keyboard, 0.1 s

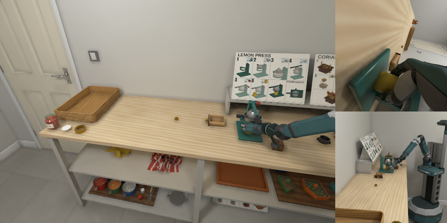R 468 677 881, 25 50 83, -96 3 27, 47, tips 14 17 124, 20 79 125, 4 78 125. Base. Camera 725, -2 53 85, 100 3 0

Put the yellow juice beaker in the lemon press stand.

> thumb 0 -6 1 index 0 4 1 middle 0 3 0
